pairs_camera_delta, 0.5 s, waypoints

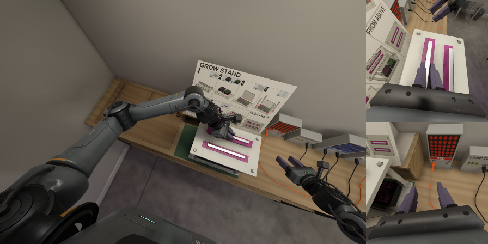R 497 182 625, 0 -40 92, 100 0 0, 50. L 230 66 613, 66 48 57, -34 88 -34, 11. Base. Head 20 69. Camera 854, 0 -36 -93

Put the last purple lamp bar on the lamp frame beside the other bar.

R: position x=+0 y=+0 z=+0 | L: position x=+0 y=+6 z=+16 rotation rx=+0.0 ry=+0.0 rz=-0.1 grip=+15 | base forward=+0 left=+0 turn_left=+0.0
